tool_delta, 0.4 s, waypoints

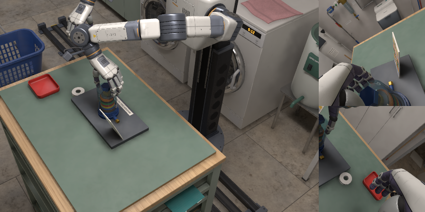R -286 907 1335, 0 100 0, -56 0 -83, 67, tips 15 6 124, 21 88 125, 4 88 125, -12 89 122, -28 91 109. L -172 962 1070, 0 100 0, -82 0 57, 66, tips 12 -6 124, 21 -87 125, 4 -88 125, -13 -83 121, -28 -85 109. Base. Camera 2024, 2 70 72, 100 -3 0

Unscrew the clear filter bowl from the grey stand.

R501500500500500500501t500499500i500501500m500500500r500500500l500500500 L499499500500500492485t507476498i500513499m500508499r500500500 B500500500
